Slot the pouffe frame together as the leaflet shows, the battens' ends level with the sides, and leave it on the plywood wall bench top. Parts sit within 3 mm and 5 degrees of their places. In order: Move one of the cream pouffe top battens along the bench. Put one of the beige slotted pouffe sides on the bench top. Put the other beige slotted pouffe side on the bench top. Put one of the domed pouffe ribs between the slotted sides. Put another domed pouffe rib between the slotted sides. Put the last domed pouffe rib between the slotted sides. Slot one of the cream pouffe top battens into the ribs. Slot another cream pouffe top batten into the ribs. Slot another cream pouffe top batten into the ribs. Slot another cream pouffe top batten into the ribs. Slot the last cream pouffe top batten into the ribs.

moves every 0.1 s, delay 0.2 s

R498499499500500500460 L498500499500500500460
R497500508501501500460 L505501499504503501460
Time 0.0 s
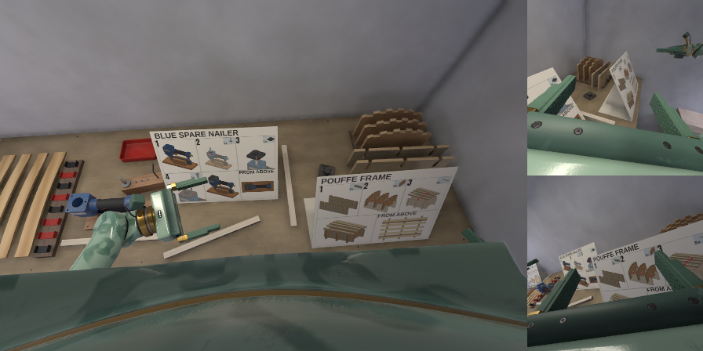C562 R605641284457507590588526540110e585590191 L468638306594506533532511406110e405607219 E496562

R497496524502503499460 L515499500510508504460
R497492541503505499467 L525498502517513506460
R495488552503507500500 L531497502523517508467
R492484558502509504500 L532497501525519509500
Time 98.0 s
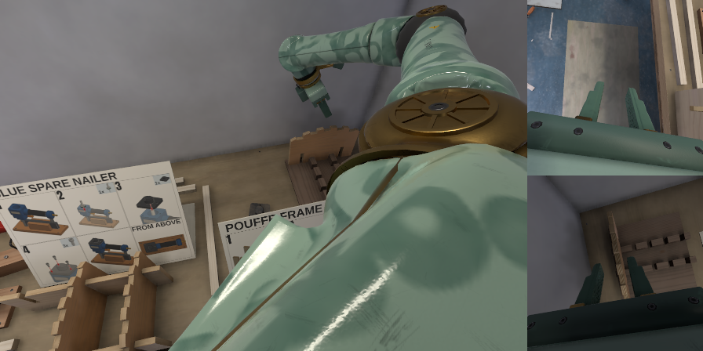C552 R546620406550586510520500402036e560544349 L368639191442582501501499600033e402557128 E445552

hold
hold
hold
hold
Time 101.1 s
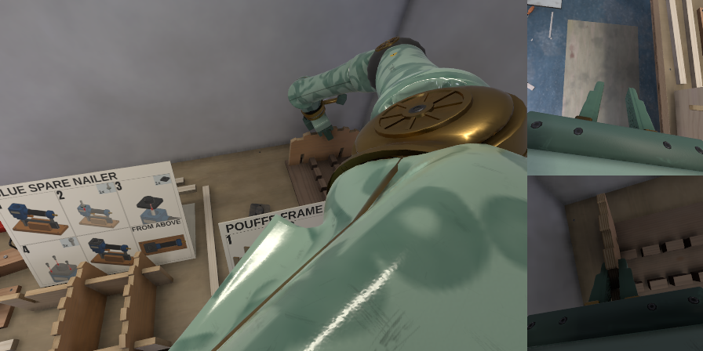C552 R555647407550586510519500402012e552555351 L369639192443582501501499600033e403557128 E446552

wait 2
R498487498
R498474498
R497465498
R493461498500497500500
R477459496499489499500
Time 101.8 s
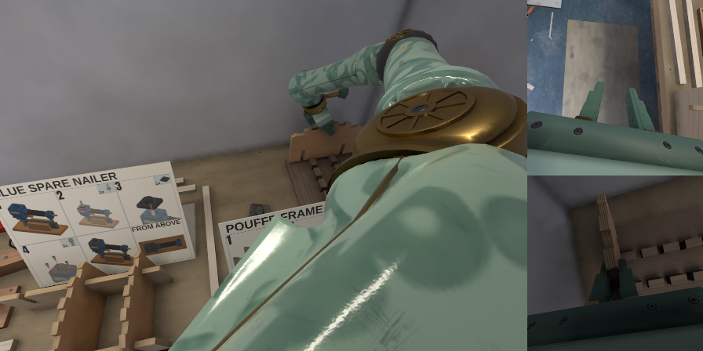C552 R555639408550586510519500402012e556550350 L369639192442582501501499600033e403557128 E446552

R460460494499480499500
R448464490499475500500
R444469485500474500500
R442472482500475500500
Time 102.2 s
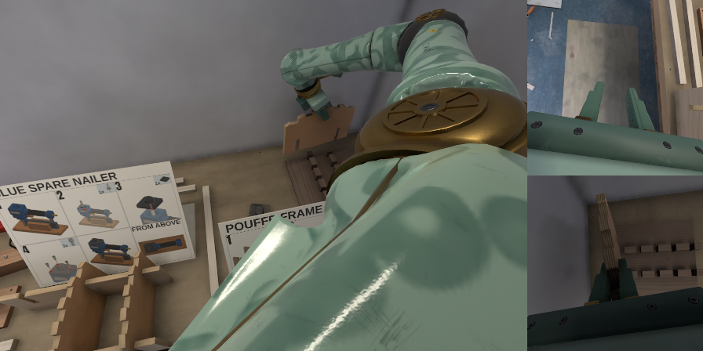C552 R542622406546586522544500410012e562544349 L369639192442582501501499600033e403557128 E446552

R442474480499476500500
R441475479499476500500
R441476477499476500500
R441476475499476500500
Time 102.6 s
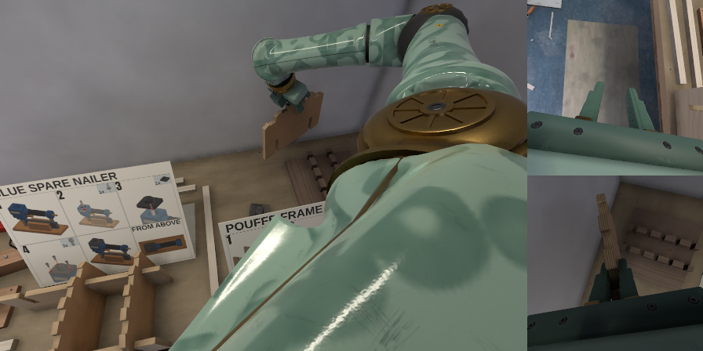C552 R519610398535585538573500431012e559543350 L369639192442582501501499600033e403557128 E446552

R442476474500476500500e493497503
R443476474500476500500e490494504
R443475473499476500500
R444474472499476500500
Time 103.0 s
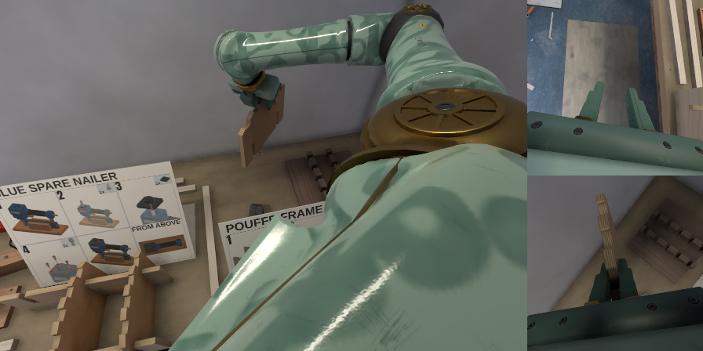C552 R495600388520585548592500462012e550544353 L369639192442582501501499600033e403557128 E446552

R446473471499476500500
R447472469500476500500
R449471468500476500500
R449472467499477500500
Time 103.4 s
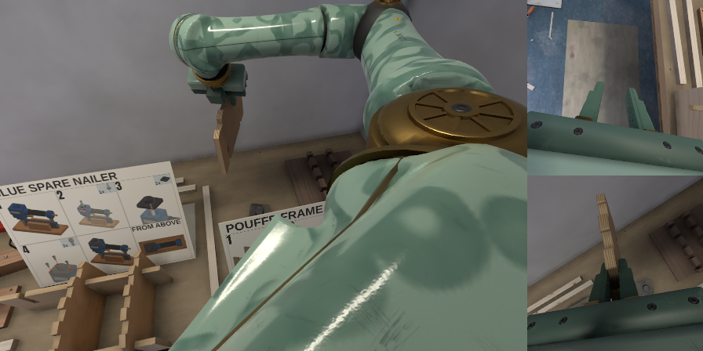C552 R473588376502586551600499496012e538542356 L369639192442582501501499600033e403557128 E446552

R449474465499478501500
R450478465500480501500
R453482467500482500500
R461486474500486500500
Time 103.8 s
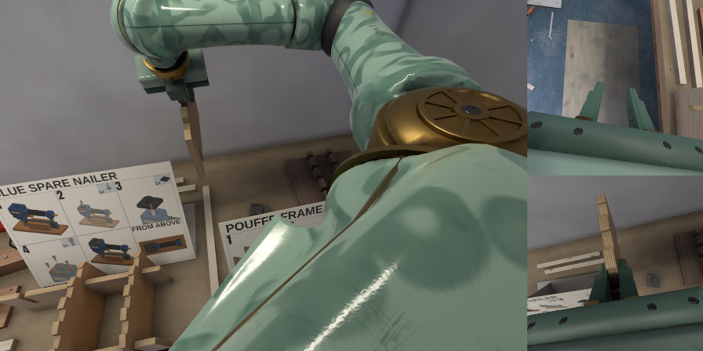C552 R453577362485586549596500528012e523540356 L369639192442582501501499600033e403557128 E446552

R471491481500490501500
R485496490
R495499497500499500500
R498501500
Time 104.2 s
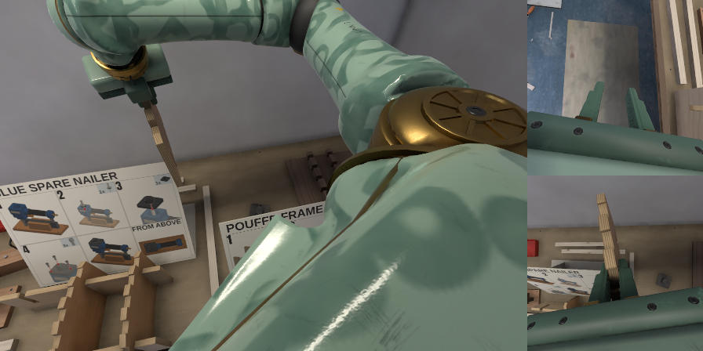C552 R441572354478586547590500543012e513539355 L369639192443582501501499600033e403557128 E446552

hold
R497501499
B500504498
B501510495
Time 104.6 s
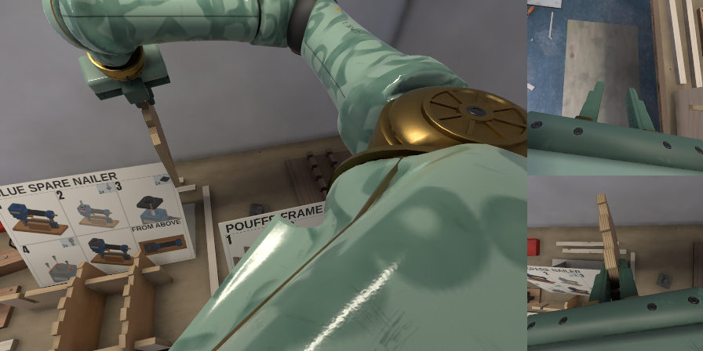C552 R441573354478586547590500543012e513539355 L369639192443582501501499600033e403557128 E446552

B502517492
B502524489
B502530486
B503536484
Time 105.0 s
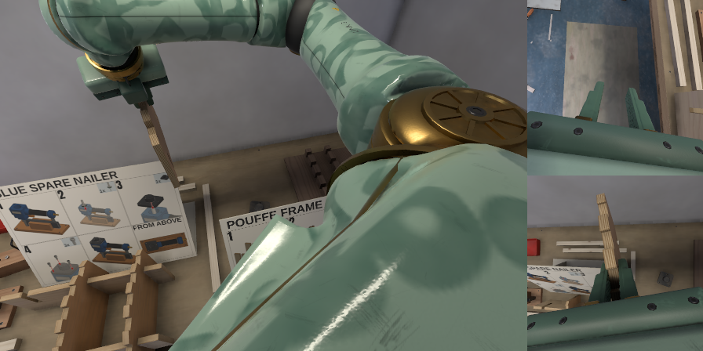C552 R440573354478586547590500543012e510539354 L368639191442582501500499600033e401557127 E445552

B504541481
B504546478
B505551476
B506555475
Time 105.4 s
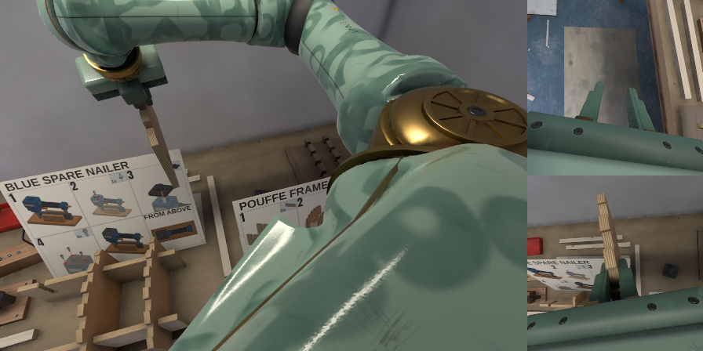C552 R440573354478586547590500543012e510539354 L368639191442582501501499600033e401556127 E446552

B506557474
B506558473
B506558473
B506557473
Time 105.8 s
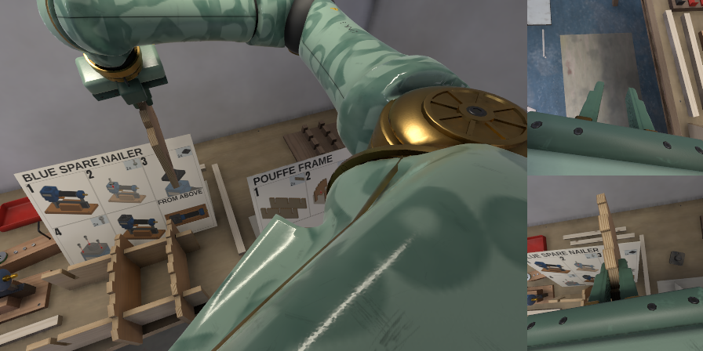C552 R440572354478585547590500543012e510539355 L368639191442582501501499600033e402557128 E446552

B506556474
B506555475
B505550477
B505546479
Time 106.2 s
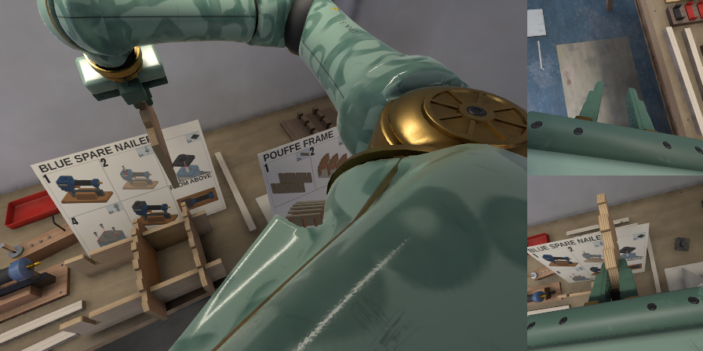C552 R440572354478585547590500543012e511539355 L368639191443582501501499600033e402557128 E446552

B504541481
B506540484
B506534491
B502523491
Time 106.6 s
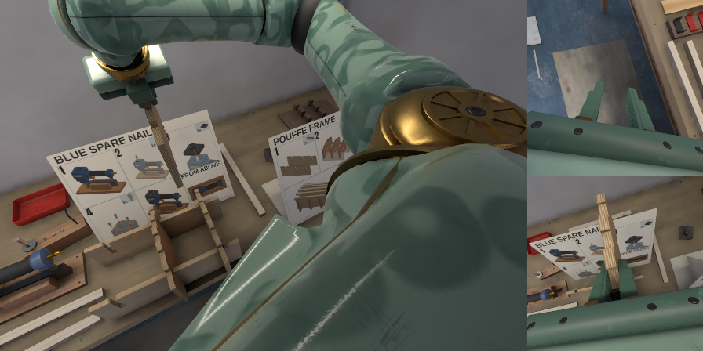C552 R446573355479586547590499543012e524540358 L374641193443582501501499600033e410558131 E446552

B500514492
B500505495
hold
hold
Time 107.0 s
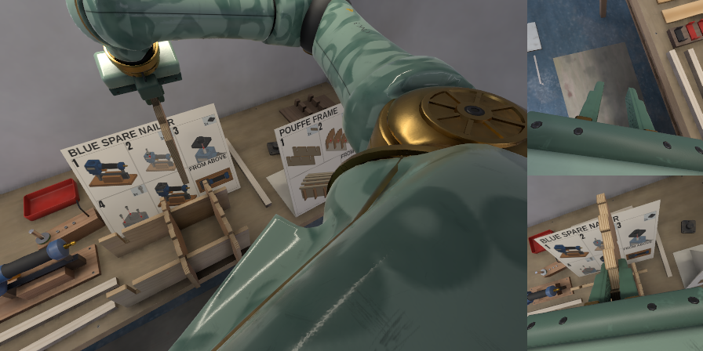C552 R447573357478586547591500543012e524540358 L374639194443582501501499600033e408558130 E446552

hold
hold
L500505500
hold
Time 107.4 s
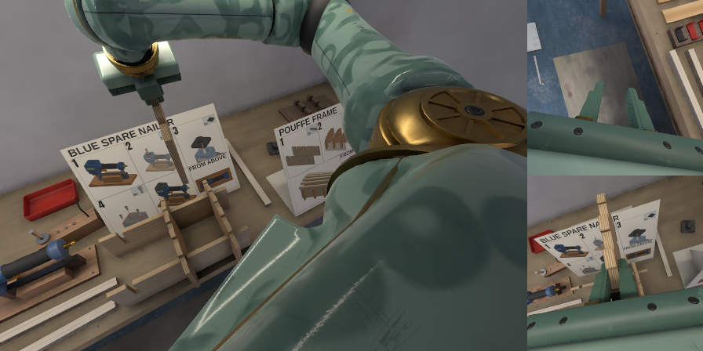C552 R446573357478586547590500543012e523540359 L374639194443582501501499600033e408558131 E446552

hold
hold
hold
hold
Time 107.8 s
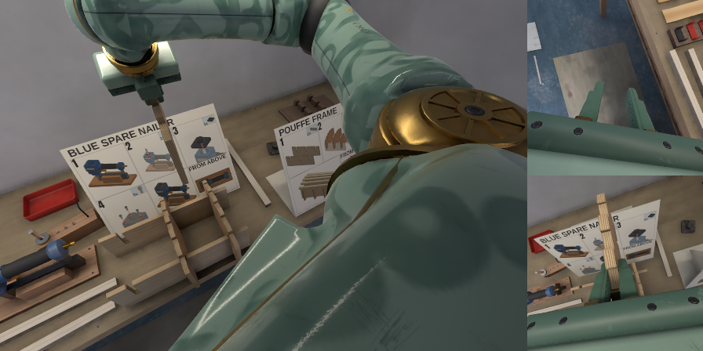C552 R446573357478586547590500543012e523540359 L374639194443582501501499600033e408558131 E446552

R494508492 L500501500
R488516483500499500500
R483524476
R480530473
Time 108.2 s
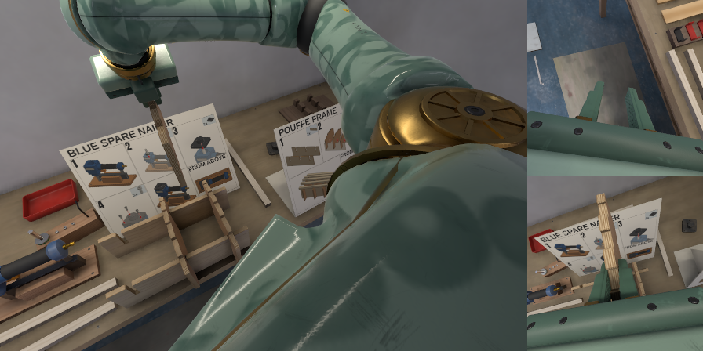C552 R444575354478586547590500543012e520541358 L374638194443582501501499600033e408558131 E446552

R476536468
R473540462500499500500
R471543459500498500500
R470543458500497501500
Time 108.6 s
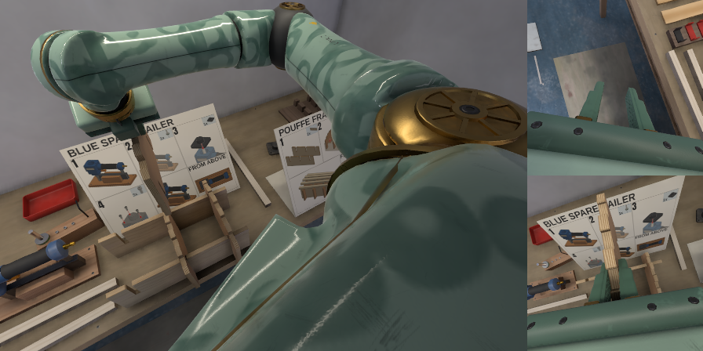C552 R434587341478586547590499543012e506547354 L374638194443582501501499600033e408558131 E446552

R470544458
R471543458499498500500
R471543459499498500500
R473540462
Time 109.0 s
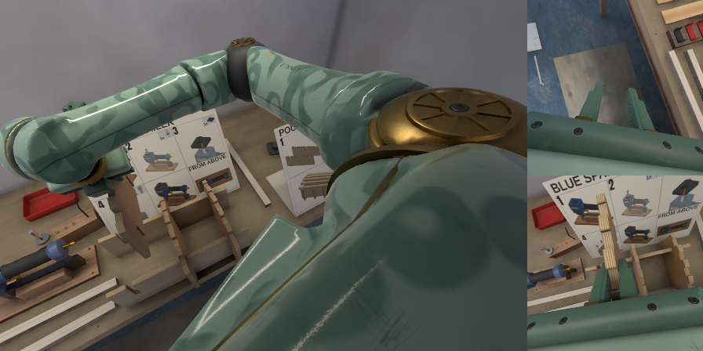C552 R421604323477586546589499546012e490556343 L374638194443582501500499600033e408558131 E446552

R480533470500498501500
R487524480
R494515490
hold
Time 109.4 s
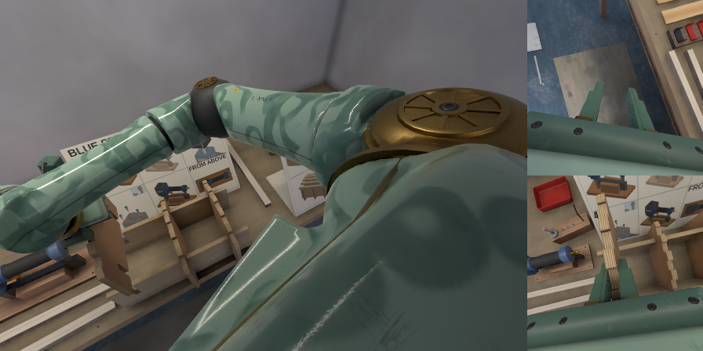C552 R412616311475586546588500547012e480564332 L374638194443582501501499600033e409558131 E446552

hold
R500504500
R500506500
R500512500
R500518500
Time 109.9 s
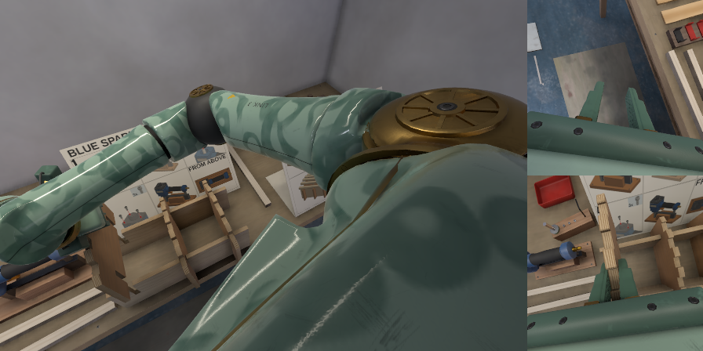C552 R411617310475586545588500548012e480565331 L374638194443582501501499600033e408558131 E446552

R500519499499500499500
R500518499
R500517500500499500500
R500518500
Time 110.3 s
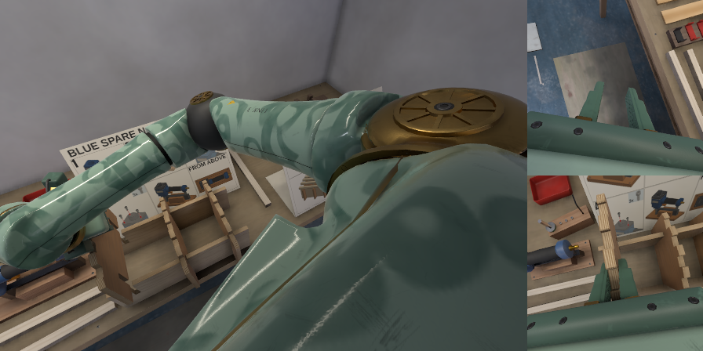C552 R411623310476586545588500548012e480567330 L374638194443582501501499600033e408558131 E446552

R501525500
R501532499
R501531500
R501529499
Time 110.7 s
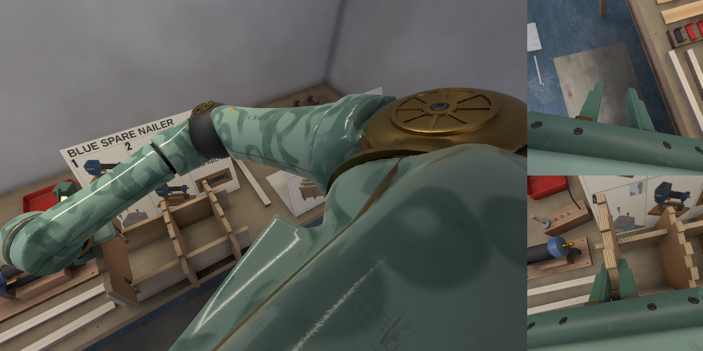C552 R411631310476586545588500548012e481572328 L374638194443582501501499600033e408558131 E446552

R501528499
R501531499
R500531500
R500529500
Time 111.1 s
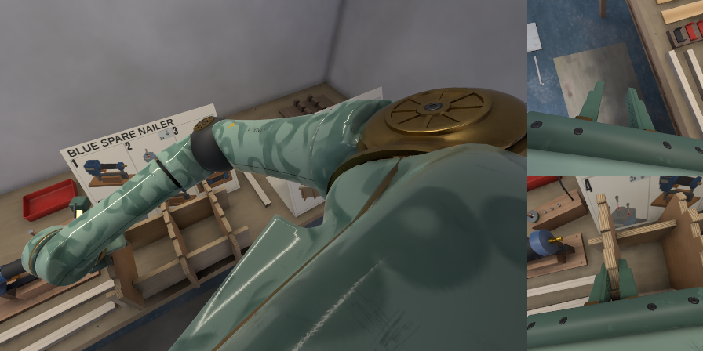C552 R411642310476586545588500548012e481576325 L374638194443582501501499600033e408558131 E446552

R501524500
R501518499
hold
R501506499
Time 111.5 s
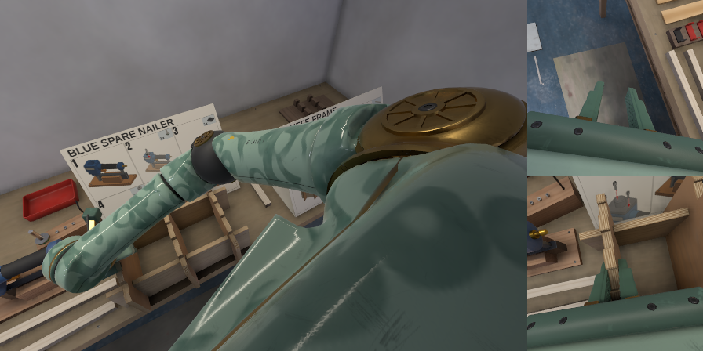C552 R411651310476586545588500548012e481580321 L374638194443582501501499600033e408558131 E446552

R501505500
hold
hold
R501506500500501500500
R501507500
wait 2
R500501500
